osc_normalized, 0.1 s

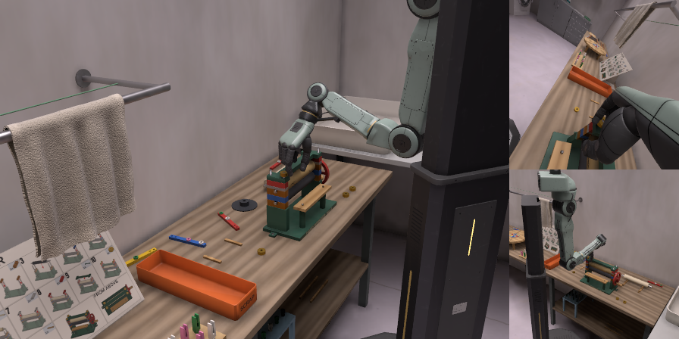R 329 283 242, 1 0 -100, -37 93 0, 22, tips 20 28 148, 20 86 151, 8 52 90, -13 48 80. Base. Camera -1037 857 866, 88 -27 -39, -31 -95 -3

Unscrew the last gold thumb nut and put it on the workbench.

[0.065, 0.033, 0.001, 0.000, 0.000, 0.000, 0.67, 0.000, 0.000, 0.000, 0.003, -0.009, 0.000, 0.000, 0.000, 0.000, 0.000, 0.000, 0.000, 0.000, 0.000, 0.000]
